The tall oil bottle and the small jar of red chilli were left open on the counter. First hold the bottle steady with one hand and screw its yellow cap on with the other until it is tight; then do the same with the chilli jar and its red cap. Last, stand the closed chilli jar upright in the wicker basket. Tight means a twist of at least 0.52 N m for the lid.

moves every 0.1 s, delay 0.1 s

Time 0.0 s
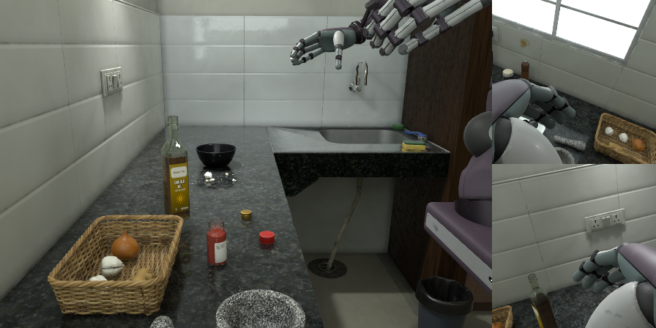C516 R549511545450563441416482552114t515476637i521609641m504609641r487610636l472611618e672472514 L553497392459568561581496559114t515524637i521391641m504391641r487390636l472389618e681487342

hold
R500497500 L500497500
R500490500e500491500 L500490500e500491500
R500480500e500482500 L500481500e500482500
R500472500e500475499 L500472499e499474500
R500469499e500473499 L500469499e499472500
R500470499e500473499 L500470499e499472500
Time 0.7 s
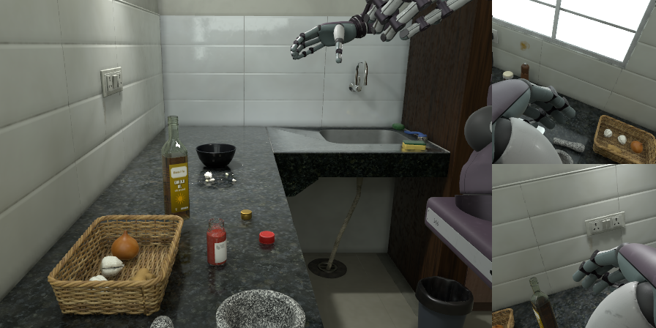C516 R549506546450563441416482552114t515476637i521609641m504609641r487610636l472611618e672468514 L553491392459568561581496559114t515524637i521391641m504391641r487390636l472389618e681483342

R500475499e500473500 L500475500e501473500
R500484500e500478501 L500484500e502479500
hold
hold
hold
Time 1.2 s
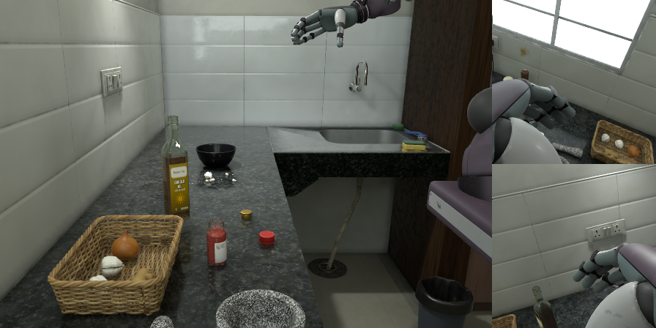C516 R549497545450563441416482552114t515476637i521609641m504609641r487610636l472611618e672458514 L553482392459568561581496559114t515524637i521391641m504391641r487390636l472389618e681473342

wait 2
Ri501500500r500494501l500499500
Rm501500500r500467497l499481507
Ri502500500m502500500r502431470l500443501
Ri502500500r504435442l504424470
Rr502466445l507448441
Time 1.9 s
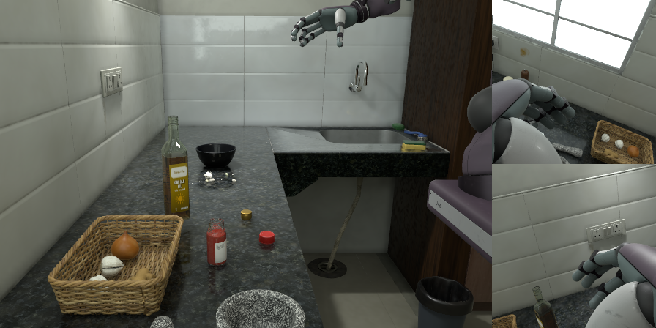C516 R549497545450563441416482552114t515475637i522609641m505609641r489567628l471582626e672458514 L553482392459568561581496559114t515524637i521391641m504391641r487390636l472389618e681473342

Rr502493469l504484451
Rr501499489l502501479
Rl501501494
R498504499501499499500t500508502i500491500m500491500r500500498l501501496 L496502505501501499500t500496502i500505500m500505500r500505500l500504502
R492513497504496497500t500511502i500488500m500488500 L484508517504504498500
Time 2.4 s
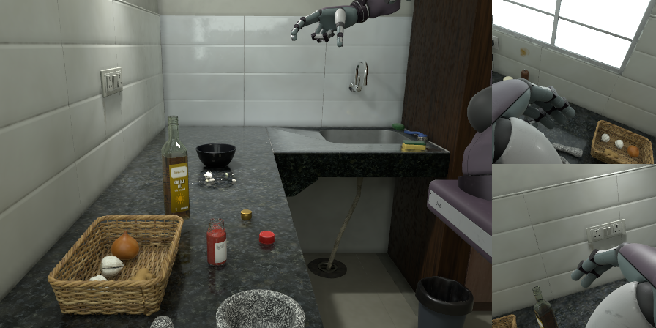C516 R549497545450563441416482552114t515475637i524609641m506609641r492532571l478531566e672458514 L553482392459568561581496559114t515524637i521391641m504391641r487390636l472389618e681473342

R486524494508493495500t500515502i500489500m500488500 L471515531507506496500i500505500m500505500r500505500
R479535492511490493500t500511501i500488500m500488500 L458523543510509494500t500494501i500505500m500505500r500505500l500505501
R476542491513488492500i500488500m500488500 L450529549511510494500t500496501i500501500m500501500r500505500
R474546489514487491500i500488500m500488500 L446534550512511494500t500488503i500505501m500503500
R473548488515487491500t500505498i500489500m501489500 L445539548511511495500t500497501i500502500m500501500
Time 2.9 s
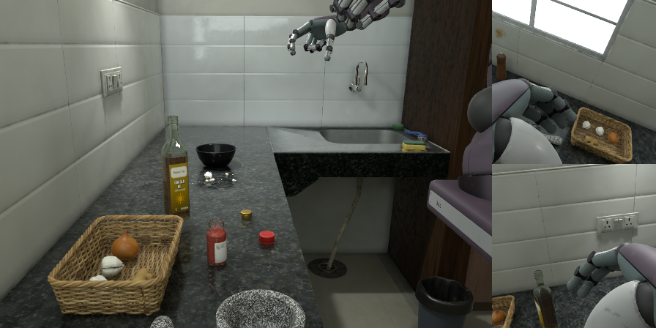C516 R544508543461573444410483541081t515494642i524589641m506589641r491532570l478532563e664456517 L541488405469564571585486550103t515517640i521398641m504398640r488399636l472397621e668465345

R473549486516487491500t500509499i500495500m501495500 L446542546509511497500t500491502i500506500m500504500
R473548486515487491500t500511500i500497500m500497500 L447544544508510499500t500486502i500508500m500505500
R475546486514488491500t500505500i500495499m500495499r500500499l500500499 L450543541506508501500t500505498i500499500m500501500
R476545487514489492500t500502500i500499500m500499500r499500500 L453543540505507502500
R477546486514490493500t500504500i500497500m500497500r500500499 L455543542503506503500
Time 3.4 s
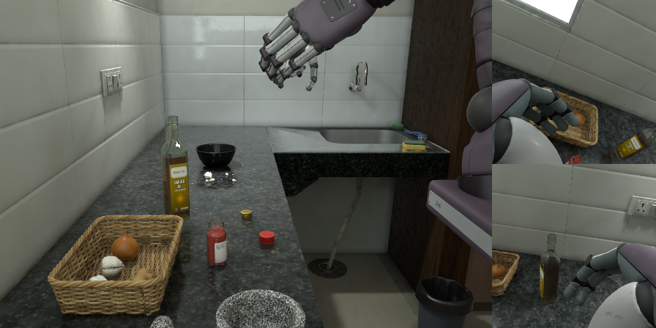C516 R533529539481588456403489520059t515504640i524578640m506578640r491532570l478532563e645455520 L520506426485555582591475533085t515504642i521406641m504403640r488400636l472397621e639454360

R476547485513490494500t500515499i499493499m500493498r500501497l500500497 L455545545503506503500m500499500
R476549485512491494500t500501500i500501500m500501500r500500501l500500501 L455546550503505504500i500499500
R476550485512491495500t500496500 L457546552503504504500
R476551485511492496500 L459545555502502505500
R477551485511493497500i500502500 L462543557502501506500
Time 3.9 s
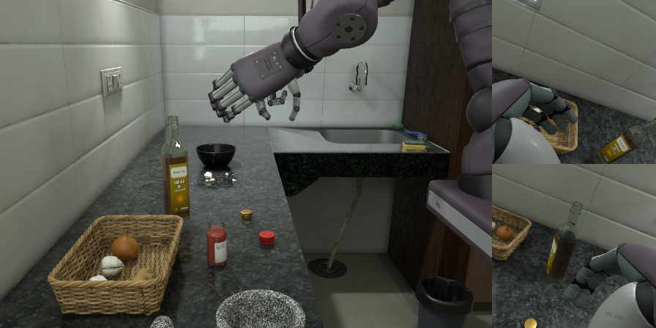C516 R524550534496596471400497504053t515508640i524577640m507577640r491532570l478532562e627457521 L501524446490551585595478524100t515515639i521401641m504401640r488400636l472397621e612456378

R477551485510493497500 L464543559502500506500
R478551485509494498500 L465543559503498506500
R478551485508494499500 L465543559504496507500
R479551486508494500500 L466544559504495507500
R480551485507494501500 L467546558504493508500
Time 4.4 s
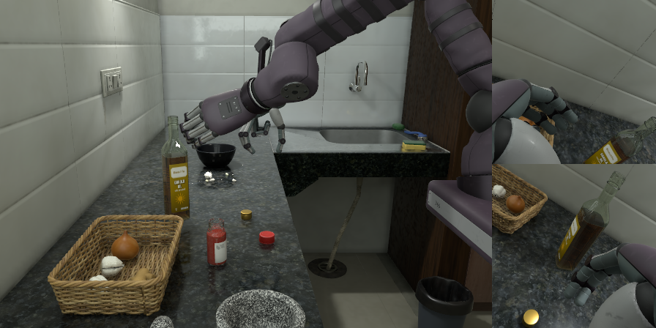C516 R514572529503599484400502494057t515506640i524579640m507578640r491532571l478532563e608463520 L485543470487548587596485523100t515515639i521401641m504401640r488400636l472397621e588469390

R481550485507495501500 L468548557504491508500e459553544
R483547486506495502500 L468550554505489509500e464558548
R485543486506496502500 L469550552505489509500
R488539488505496502500 L472548545505489509500
R489534489505497502500 L476543539505489508500
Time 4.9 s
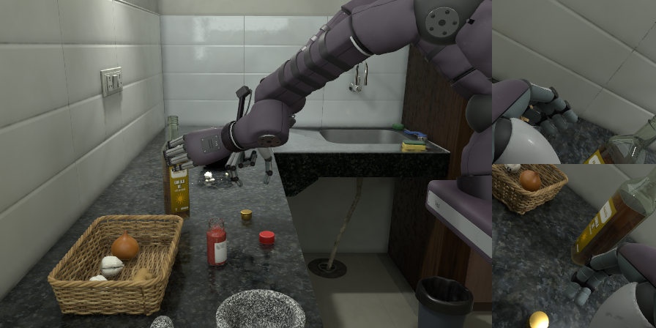C516 R505593524503600494401502486057t515506640i524579640m507578640r491532571l478532563e592473519 L470563494472541587594494534100t515515639i521401641m504401640r488400636l472397621e571491408

R491528490504497502500 L480536531505490507500
R492522491503498502500 L484529524504492505500
R496514494 L490517515503494504500
R498507497501499501500
L499501501
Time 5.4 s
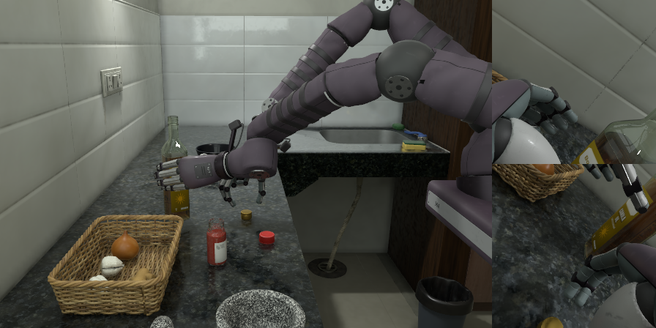C516 R501605521501600499402501483057t515506640i524579640m507578640r491532571l478532563e584480518 L460578507458533584590499545100t515515639i521401641m504401640r488400636l472397621e566512423

R501499499
L501499499500500500500
hold
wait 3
R502498498 L502497497
hold
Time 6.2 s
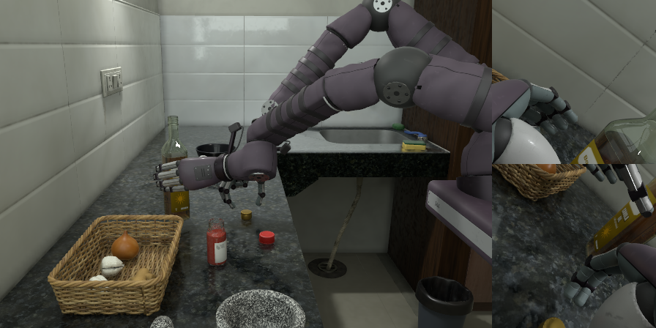C516 R501606521500600500402500482057t515506640i524579640m507578640r491532571l478532563e584481519 L460578508457533584589500546100t515515639i521401641m504401640r488400636l472397621e566514424

hold
R501498499
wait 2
R501507499t500509500i500491500m500491500 L496503510t500494500i500504500m500505500r500505500l500504500
R501516499501500501500t500512500i500488500m500488500 L491506521
R501521500i500488500m500488500 L487509529t500495500i500504500m500505500r500505500l500504500
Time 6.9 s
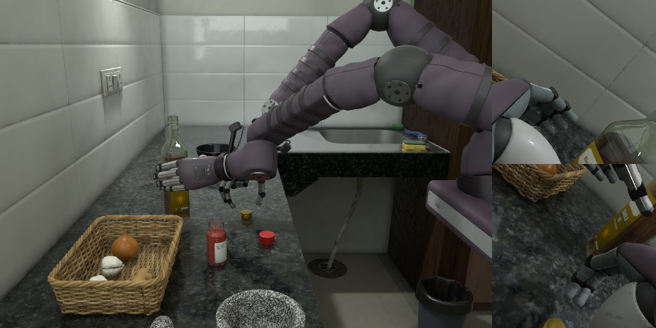C516 R501606520500600500402500482053t515508640i524576641m507576640r491532571l478532563e584480519 L459578508457533584589500546097t515514640i521402641m504402640r488401636l472399621e566514424

R501520500i500488500m500488500 L487508529t500494500i500504500m500505500r500505500l500504500
R501512499t500502500i500489500m500489500 L489507525t500494500i500504500m500505500r500505500l500504500
Rt500504500i500495500m500495500 L492505520t500495500i500504500m500505500r500505500l500504500
R502501499500501500500t500505499i499498499m500498499r500500499l500500499 L496502513t500495500i500504500m500505500r500505500l500504500
R502501499t501520496i498493497m499493496r500501497l500500497 Lt500495500i500504500m500505500r500505500l500504500
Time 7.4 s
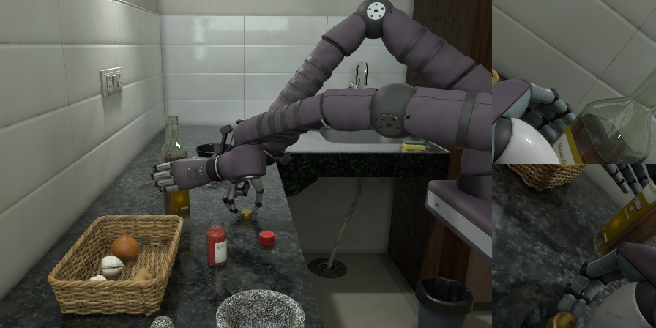C516 R501612520499600500402499482028t515516640i524559641m507559641r491532571l478532563e581485521 L454582520457533584589500546079t515504640i521409641m504411640r488410636l472406621e569531435

Rt502532491i498486494m499486493r500500496 Lt500495500i500505500m500505500r500505500l500504500
Rt503535489i498484493m499484492r500500496l500500497 Lt500496500i500505500m500505500r500505500l500504500
Rt503536489i497481493m499481492r500501496l500500497 Li500505500m500505500r500505500l500504500
R501498499r500501496l500501497 Lt500498500i500505500m500505500r500505500l500504500
R501486500500499500500t503535488r500501497l500501497 Lt500498500i500505500m500505500r500505500l500504500
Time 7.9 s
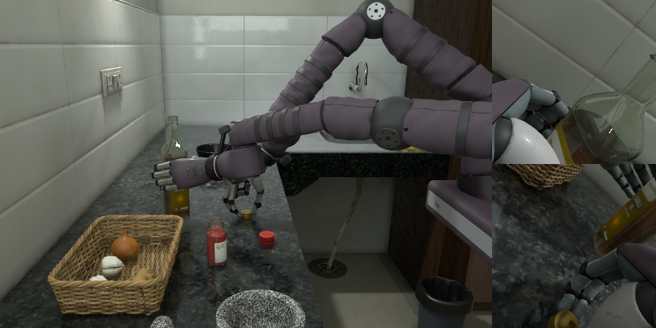C516 R501613520500600500401500483024t515520639i524558640m505559640r491533565l478532559e581485521 L453583522457533584589500546065t515497640i521416641m504419641r488418636l472413621e569535436

R501472503499499499500i496483493r500501497l500501497 Lt500498500i500505500m500499500r500505500l500504500
R500456508497497498500t503534489m501483492r500501497l500501497 Lt500498500i500505500r500499500l500504500
R498446514496495496500t503532490i497483493r500501497l499501497 Lt500502500i500501500l500504500
R495441517495494495500t503531491i498484493m501484492r500501497 Lt500489500i500507499m500505499r500502499l500506500
R492438516496494495500t503530491r500502498l499501499 Lt501474497i500514497m500510498
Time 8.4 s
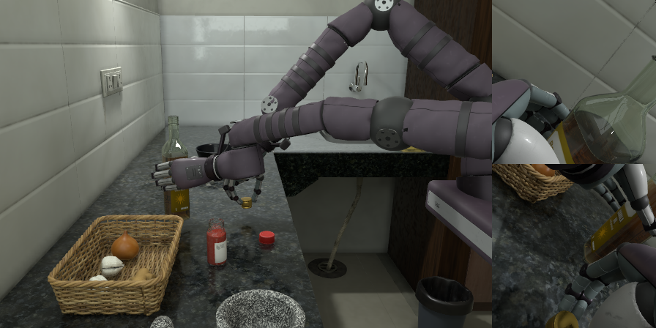C516 R501601523502600498402501480024t515520639i524558641m506559641r491535560l478534554e586479521 L453583521457533584589500546061t515496640i521421641m504419641r488420636l472420621e569535436

R489436513496495496500t502528492i497486494m499485493l500502499 Lt502464494i499521495m500512497r500505499
R487435509498496496500t502527492
R485435506499496497500t503527493 Lt502465493i499522494m500513497r500505499l500502500
R483436502499496497500i497487495m500486494 L503498498
R482436500t503528492i497486494m500485493 L505494498
